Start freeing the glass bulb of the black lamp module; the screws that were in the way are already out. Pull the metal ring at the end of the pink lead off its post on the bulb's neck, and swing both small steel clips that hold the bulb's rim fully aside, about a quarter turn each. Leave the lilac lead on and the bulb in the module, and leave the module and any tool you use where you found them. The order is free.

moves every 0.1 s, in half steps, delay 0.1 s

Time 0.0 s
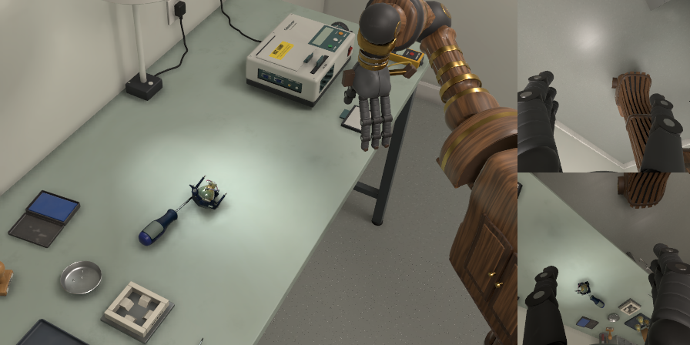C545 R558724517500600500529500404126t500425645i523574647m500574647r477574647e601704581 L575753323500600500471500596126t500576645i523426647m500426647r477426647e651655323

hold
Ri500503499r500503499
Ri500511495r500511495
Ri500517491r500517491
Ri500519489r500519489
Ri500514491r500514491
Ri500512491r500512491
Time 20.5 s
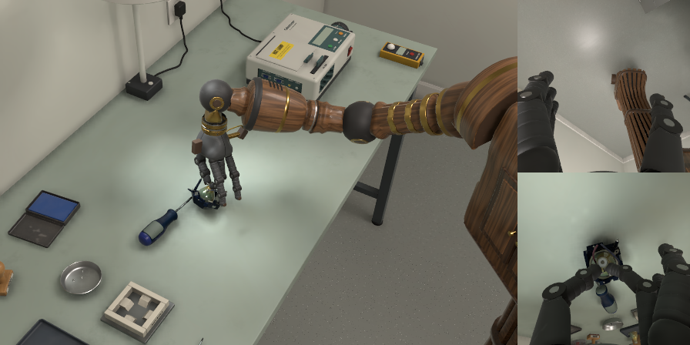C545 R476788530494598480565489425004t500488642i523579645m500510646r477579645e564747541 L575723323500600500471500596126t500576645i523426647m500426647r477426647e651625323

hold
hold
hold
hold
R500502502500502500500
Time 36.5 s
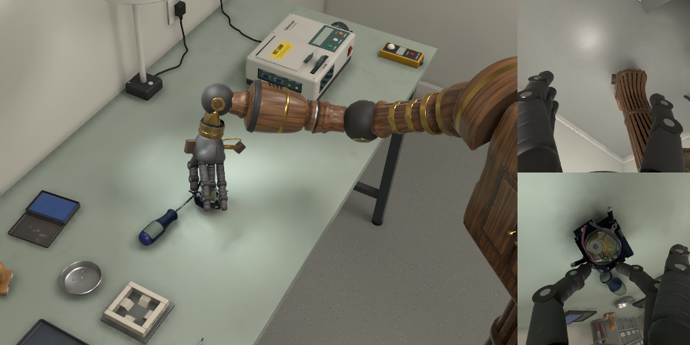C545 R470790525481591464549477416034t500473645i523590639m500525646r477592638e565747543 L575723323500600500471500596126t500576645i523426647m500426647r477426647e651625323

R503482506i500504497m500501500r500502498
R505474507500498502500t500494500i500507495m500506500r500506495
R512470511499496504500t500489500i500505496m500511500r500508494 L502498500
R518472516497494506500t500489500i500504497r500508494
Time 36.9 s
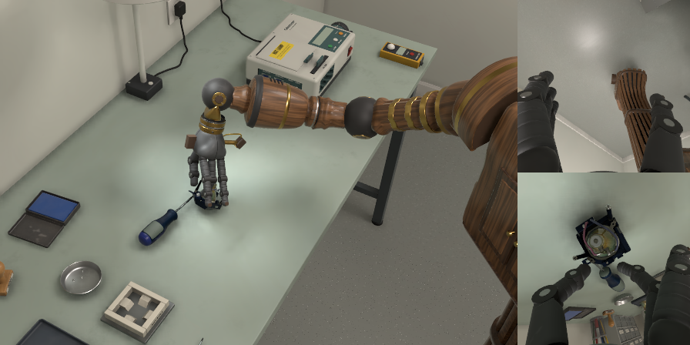C545 R471785527481591463551477417042t500470645i523594637m500530646r477597634e567745546 L575723323500600500471500596126t500576645i523426647m500426647r477426647e652625323

R523484521496490513500i500504497r500505496 L500498502
R527498522494486517500i500505496r500502498 L498500502
R536508523493484521500r500501499
R538512523491482523500i500504496r500502498
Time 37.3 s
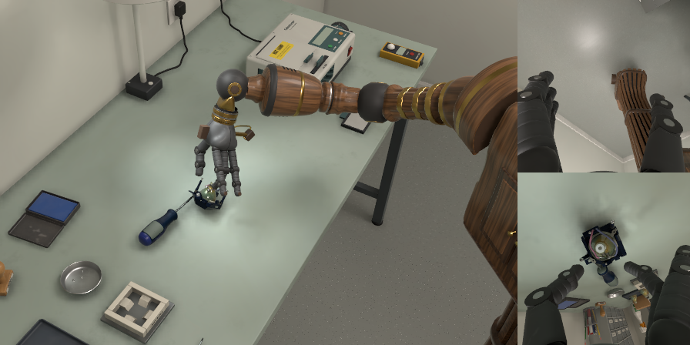C545 R477784531473587458561481423056t500462645i523596635m500536646r477600631e578741559 L575723323500600500472500596126t500576645i523426647m500426647r477426647e651625324

R537512519493482523500
R530510516495486519500i500504497r500503497
R519508509496490513500
R509504505497494508500
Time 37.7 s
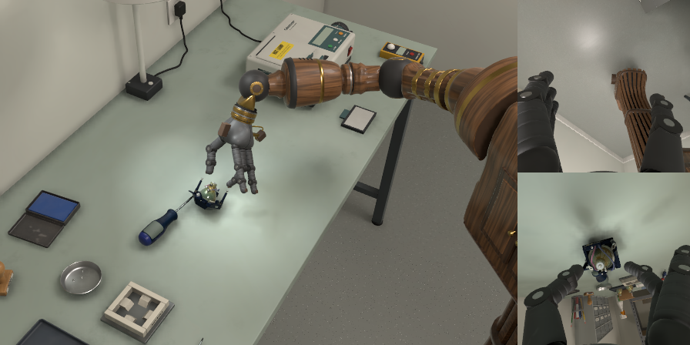C545 R483786535467581452570487430057t500462645i523597634m500536646r477600631e587734568 L575723324500600500472500596126t500576645i523426647m500426647r477426647e651625323

Ri500504496r500504497
R502500502i500504496
Rr500502498
Ri500502498
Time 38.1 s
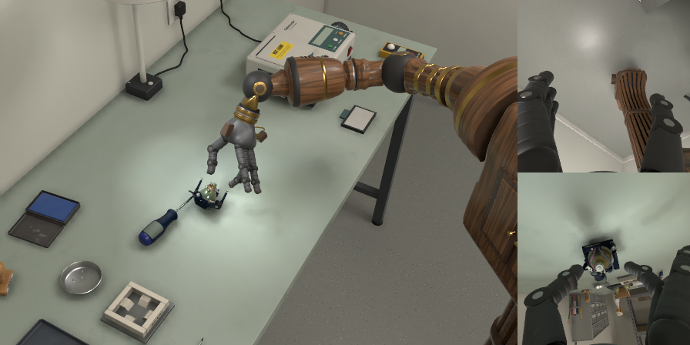C545 R483787535465580451572489431057t500462645i523598633m500536646r477603629e589731571 L575723323500600500472500596126t500576645i523426647m500426647r477426647e651625323

R500502500
R497506496500502500500
R495512495i500502498
R492520489500502500500 L500500500
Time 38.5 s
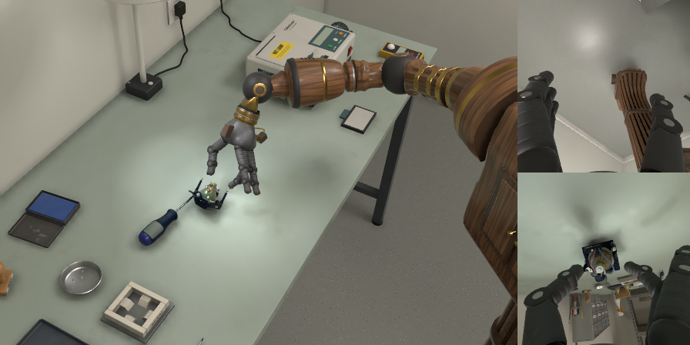C545 R483788535465580451571489431057t500462645i523597634m500536646r477603629e589732570 L575723323500600500471500596126t500576645i523426647m500426647r477426647e651625323

R492526485500504500500
R490528483i500504497
R490528485
R488522484
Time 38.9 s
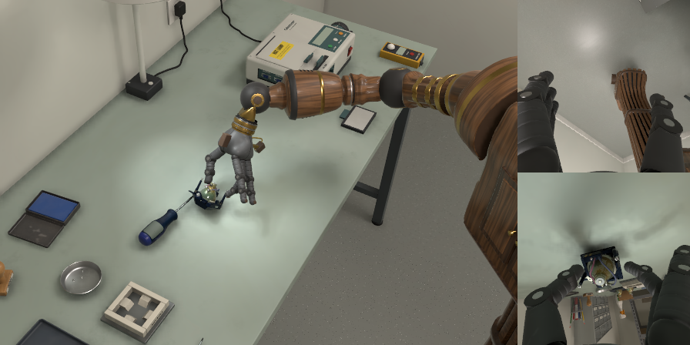C545 R481794532464580451570488430057t500462645i523597634m500536646r477603629e587741564 L575723324500600500472500596126t500576645i523426647m500426647r477426647e652625323

R490518485i500504496
R495510493i500504496
R498504498
R500500500
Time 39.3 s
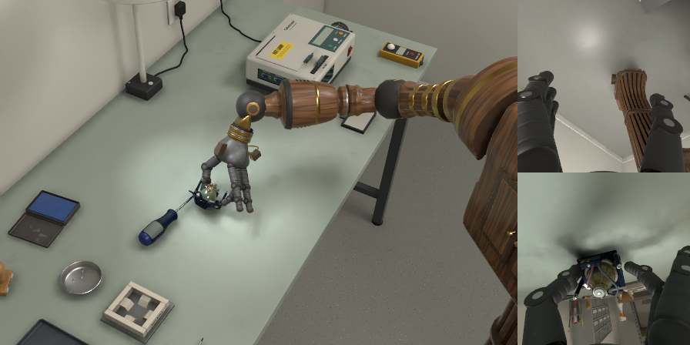C545 R479797529464580451570489430057t500462645i523598633m500536646r477603629e585745561 L575723323500600500471500596126t500576645i523426647m500426647r477426647e652625323

hold
R502500502
hold
hold
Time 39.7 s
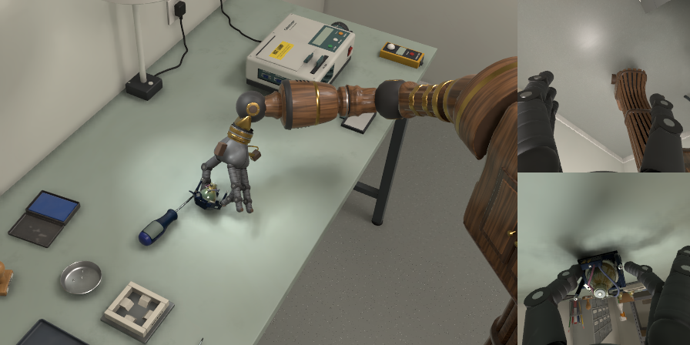C545 R479797529464580451570489430057t500462645i523598633m500536646r477603629e586745561 L575723323500600500471500596126t500576645i523426647m500426647r477426647e651625323

R500500502
R498500502500502500500
R498502502
R498502502
R499502504
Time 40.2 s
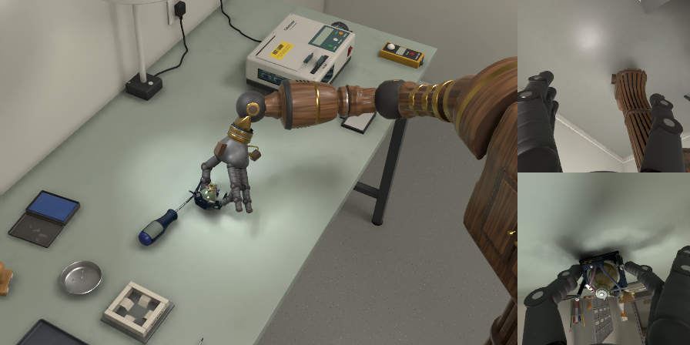C545 R479798530464580452569489429057t500462645i523598633m500536646r477603629e585745561 L575723323500600500472500596126t500576645i523426647m500426647r477426647e651625323

R501502504
R503500504 L502498502
R505500505
R503500506
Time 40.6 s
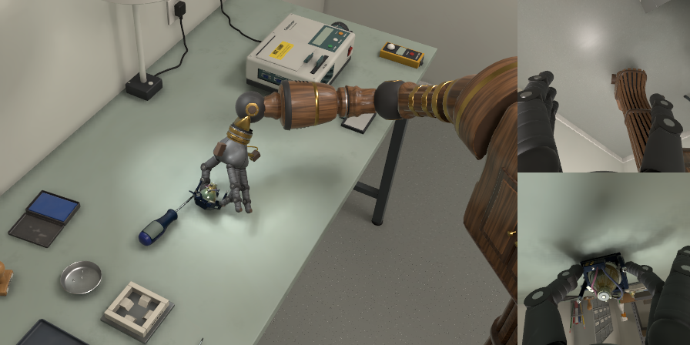C545 R479798530464580452570489429057t500462645i523598633m500537646r477603629e586745561 L576723323500600500471500596126t500576645i523426647m500426647r477426647e651625324

R501500504
R500498502
hold
hold
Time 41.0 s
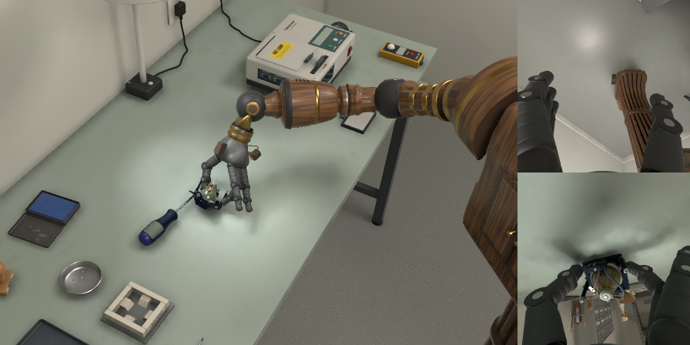C545 R479798531464580452569489429057t500462645i523598633m500537646r477603629e586744561 L575723323500600500472500596126t500576645i523426647m500426647r477426647e651625324

Rt500505500m500495500
R500500498
hold
Rt500505500m500495500
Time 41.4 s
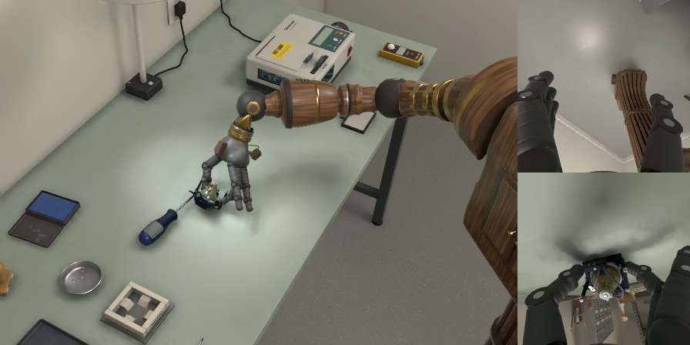C545 R479798531464580452569488429051t500465645i523598633m500534646r477603629e586744561 L575723324500600500472500596126t500576645i523426647m500426647r477426647e651625323

Rt500505500
Rm500496500
Rt500501500m500499500
R502500502t500503499i500503497m500493499r500498502 L502498500
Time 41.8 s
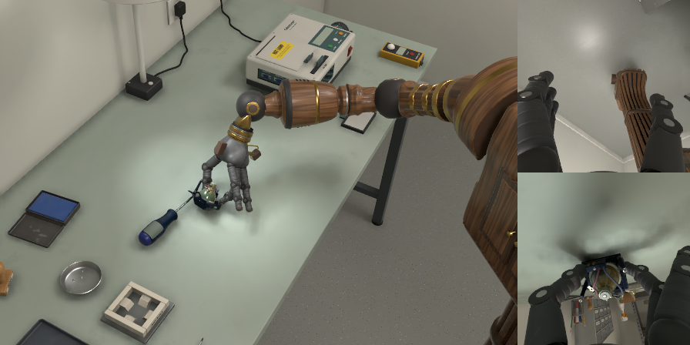C545 R479798531464580452569488429046t500468645i523598633m500532646r477603629e586744561 L575723324500600500472500596126t500576645i523426647m500426647r477426647e651625323

Rt500505499i500499501m500490498r500494505
Ri500496503 L502500500
Rt500506499i500495504m500491498r500494505
Ri500495504r500494505
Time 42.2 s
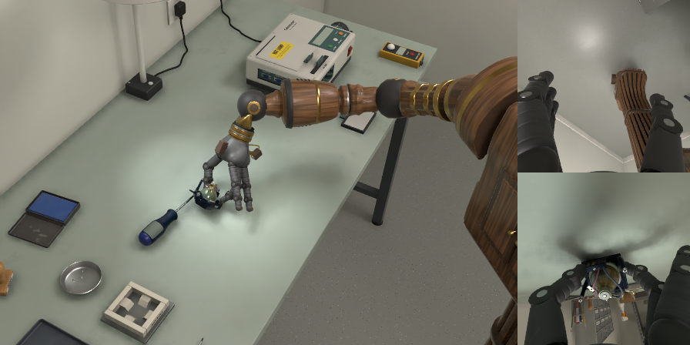C545 R479798531464580452569488429042t500468645i523596635m500529646r477598633e586744561 L575723324500600500471500596126t500576645i523426647m500426647r477426647e651625323

Rt500506499i500495504m500492499r500494505
Rt500506499i500497502r500493505
Rt500507499i500498501r500496503
Rt500509498m500491498 L500500500
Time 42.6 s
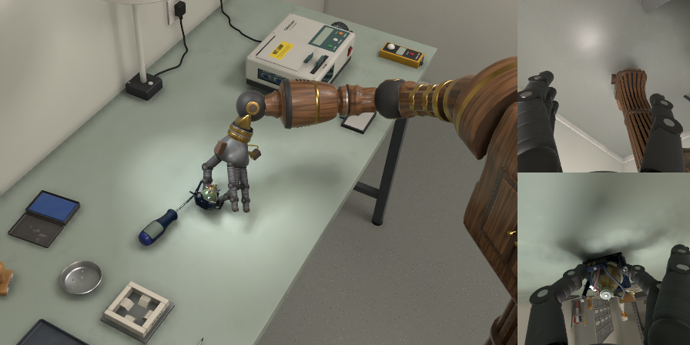C545 R479798531464580452569488429038t500470645i523590639m500526645r477591639e586744561 L575723323500600500471500596126t500576645i523426647m500426647r477426647e651625323

Ri500497502m500490498r500498501 L498500500
Rt500509498i500495503m500488497r500499501
hold
Rr500498501
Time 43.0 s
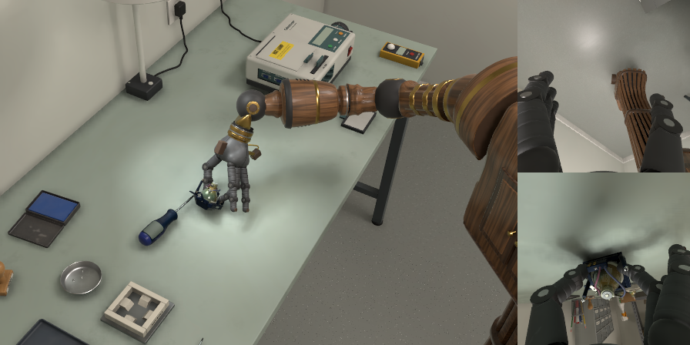C545 R479798531464580452569488429038t500471644i523587641m500526646r477589640e586744561 L575723323500600500471500596126t500576645i523426647m500426647r477426647e651625323

Ri500497501r500498501
R502502498 L502498500
R500502500i500497502r500497501 L498500500
R500502502i500495502r500497502 L496500501
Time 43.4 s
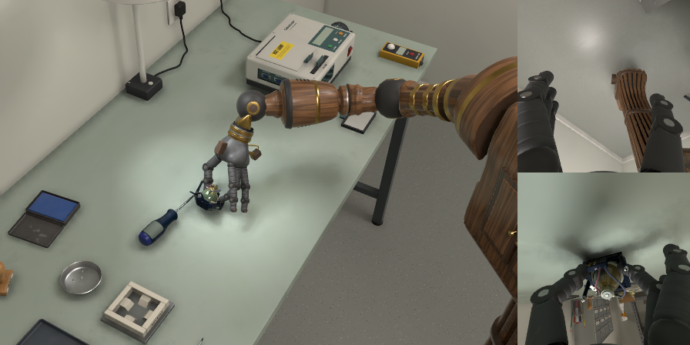C545 R479798531464580452569488429037t500471645i523583643m500526646r477587641e586744561 L575723323500600500471500596126t500576645i523426647m500426647r477426647e651625323

Ri500496502r500496502
Ri500498501r500496502
R500500502502502500500i500498501r500498501
R500500502502506500500r500498501
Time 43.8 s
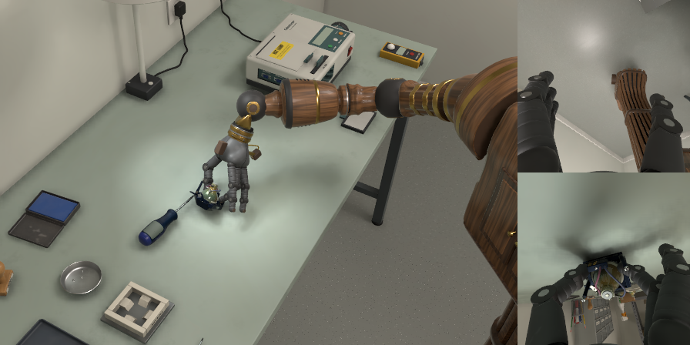C545 R479798531464580452569488429037t500471644i523580645m500527646r477582644e586744561 L575723323500600500472500596126t500576645i523426647m500426647r477426647e651625324

R500500502500510502500
R500500502500516502500
R500500500502522500500
R498500500502528500500
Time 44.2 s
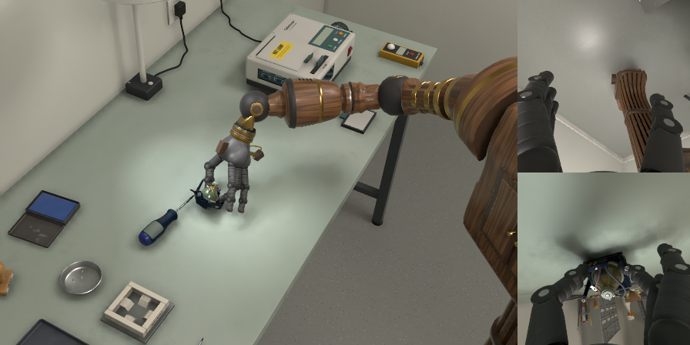C545 R480798532459580456562489422037t500472644i523578645m500527646r477581644e589743564 L575723324500600500472500596126t500576645i523426647m500426647r477426647e651625323

R496500499500528502500
R496500499500524502500
R498502500500518500500
R500502500500512500500
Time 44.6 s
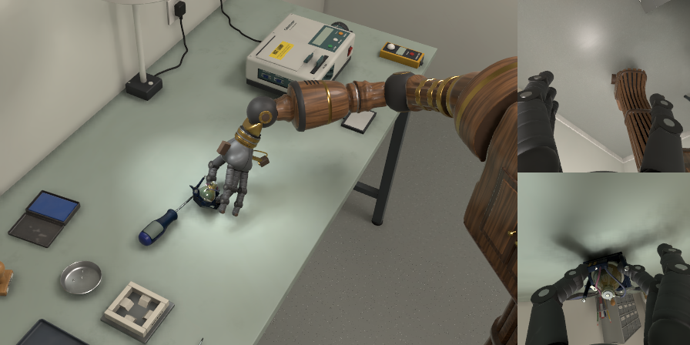C545 R479798532451580465546489412037t500472644i523578645m500527646r477581644e592742566 L575723323500600500471500596126t500576645i523426647m500426647r477426647e652625323

R500500500500506500500
R500500502
R500500502500502500500
hold
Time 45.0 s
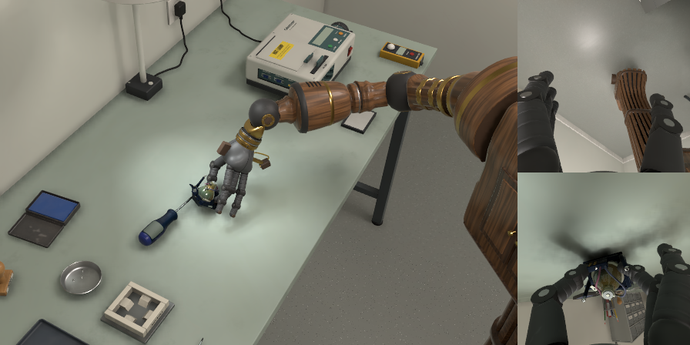C545 R479798532450580467542489410037t500472644i523578645m500527646r477581644e592742566 L575723323500600500471500596126t500576645i523426647m500426647r477426647e651625323

hold
Rt500504499m500494499
Rt500499500m500499500
Rt500498500m500502500
Rt500497500m500502500
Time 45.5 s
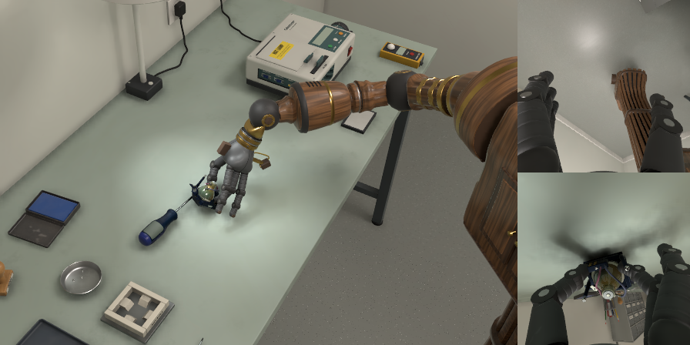C545 R479798532450580467541489410038t500471645i523578645m500527646r477581644e592742566 L575723323500600500471500596126t500576645i523426647m500426647r477426647e651625323

hold
Rt500499500m500502500
Rt500497500m500505500 L504498501
Rm500506500 L502498502
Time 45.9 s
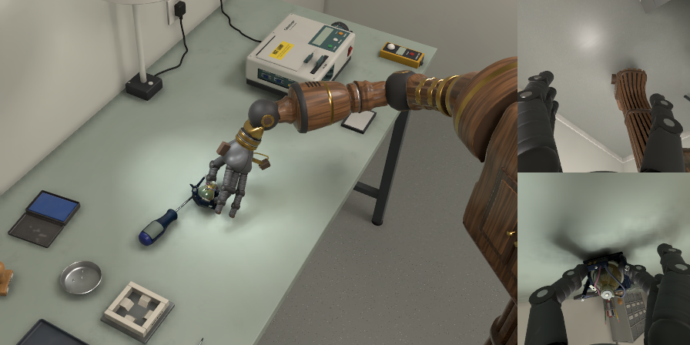C545 R479798532450580467541489410041t500469645i523578645m500528646r477581644e592741566 L575723323500600500471500596126t500576645i523426647m500426647r477426647e652625323

R503494506t500492500i500508496m500511500r500507496 L496500501
R507490507t500485500i500514492m500518500r500513492
R509482509t500477500i500514492m500522500r500514492
R511472509t500474500i500513491m500525500r500512491
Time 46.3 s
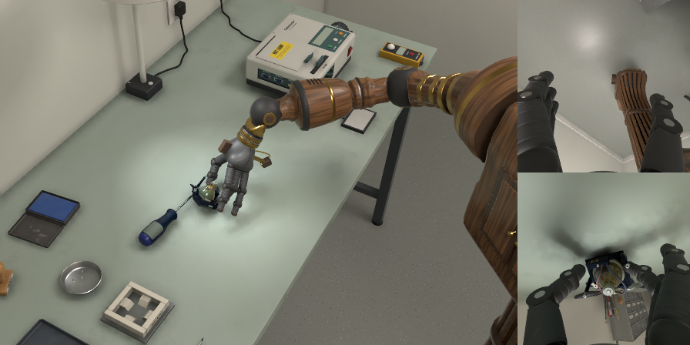C545 R480796533450580467541489409064t500460645i523586641m500542646r477589640e593737569 L575723323500600500472500596126t500576645i523426647m500426647r477426647e651625324

R507458509t500469500i500513491m500526500r500509493
R501450508t500477501i500510492m500521500r500507494
R493448507r500508493
R485450506t500492499i500503497r500504496
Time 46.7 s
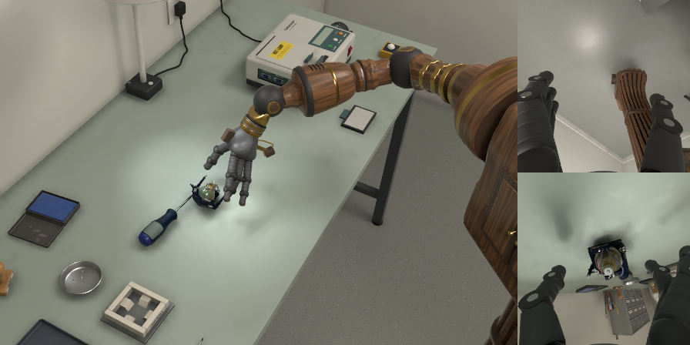C545 R481787535450580467541489409125t500429646i523600631m500572647r477599632e592726574 L575723323500600500472500596126t500576645i523426647m500426647r477426647e651625323

R484456504r500502498
R490470503t500498499r500503498
R494482503
Rr500503497 L502498502
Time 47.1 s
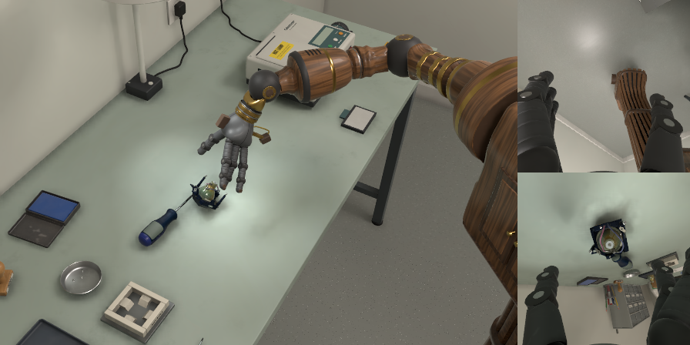C545 R478779536450580467541489409126t500425645i523602629m500574646r477601631e590722575 L575723323500600500472500596126t500576645i523426647m500426647r477426647e651625323

R502498500
R500502500 L500500498
R498500498
R500500498
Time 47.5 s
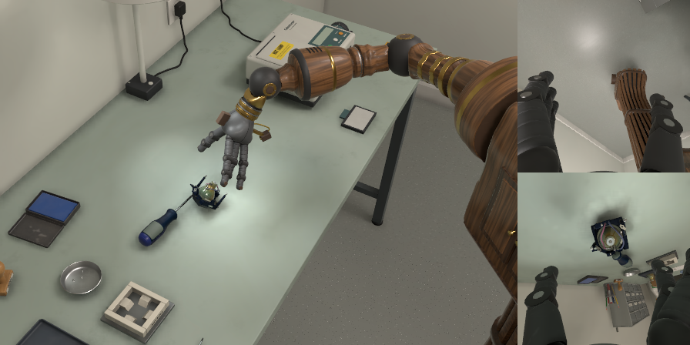C545 R478779536450580467541489410126t500425645i523602629m500574646r477603629e590723575 L575723324500600500471500596126t500576645i523426647m500426647r477426647e651625323

hold
hold
hold
hold
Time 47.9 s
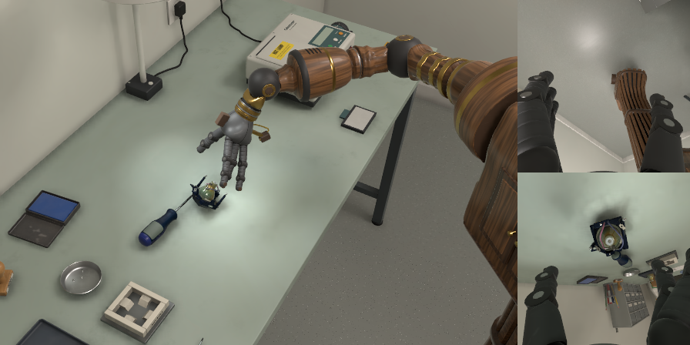C545 R478778536450580467541489410126t500425645i523602629m500574646r477603629e590723575 L575723323500600500471500596126t500576645i523426647m500426647r477426647e651625323

hold
hold
hold
hold
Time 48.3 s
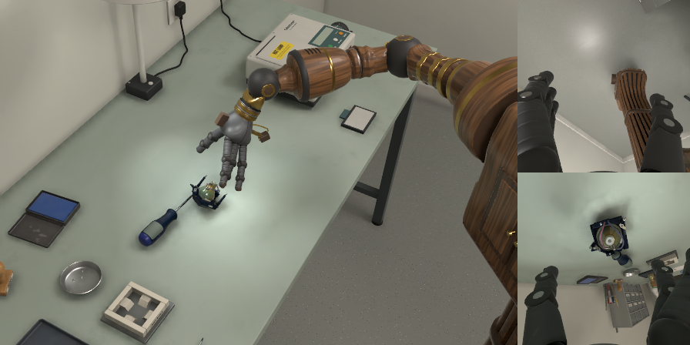C545 R477779536450580467541489410126t500425645i523602629m500574646r477603629e590723575 L575723323500600500471500596126t500576645i523426647m500426647r477426647e652625323

L504498501
R503498504 L502498502
R500500502 L496500501
hold
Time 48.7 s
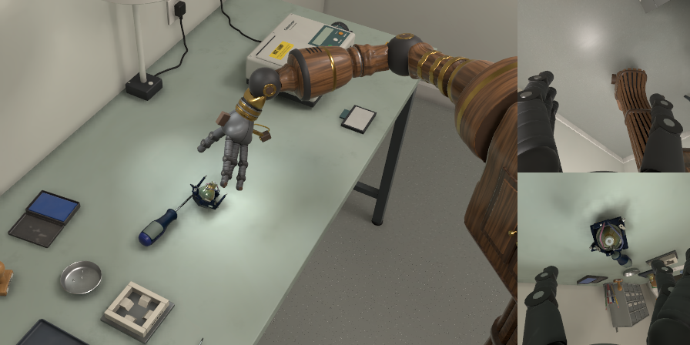C545 R478778536450580467541489410126t500425645i523602629m500574646r477603629e590722575 L575723323500600500471500596126t500576645i523426647m500426647r477426647e651625324

hold
hold
L502498502
hold
L504498501
L504500499
R500500498
R500500498
hold
L502498500
hold
hold
hold
R500500502
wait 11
R498500502500500500500
hold
hold
hold
R501498496
hold
hold
hold
R502500502
hold
hold
hold
hold
hold
hold
hold
R500498500 L500500500
hold
hold
hold
hold
hold
hold
R502498500 L504498499
hold
R500500502 L496500501
hold
R500500502
hold
hold
hold
hold
R500500498
L504498501
R502498500
R500498500 L502500498
hold
R500500498
hold
hold
R502500502 L498498500
L498500500
hold
hold
hold
hold
hold
hold
hold
hold
L500498500
L496500501
hold
hold
hold
hold
hold
R500500498
hold
hold
hold
R502498500 L502498500
hold
hold
hold
hold
hold
L504498499
hold
L500500500
hold
hold
hold
L504498501
L504498501
L498500500
L494500501
hold
hold
hold
hold
hold
hold
R500498498 L504500499
R502498498
hold
R499500496
hold
hold
R500498502
L502498502
R502498502 L500498502
hold
L500500500
hold
hold
hold
hold
hold
hold
hold
L504498499
R502498500
R498500500 L496500501
hold
R500500502
hold
hold
hold
R500500498
done
